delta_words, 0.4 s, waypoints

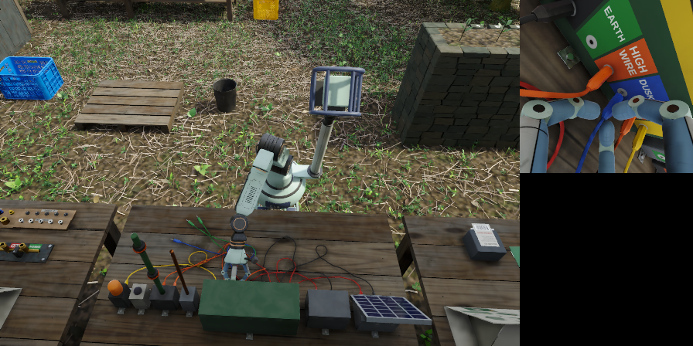R -104 1321 594, -7 63 -78, -89 -40 -24, 16, tips 0 -16 133, 14 8 132, -13 8 132. Base. Camera 1359, 0 74 67, 100 0 0

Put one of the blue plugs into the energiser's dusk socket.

R left 1 down 1 away 8 tipnear 4 ccw 2 tipleft 1 close 8t500505500i497498500m501498500 B500500500
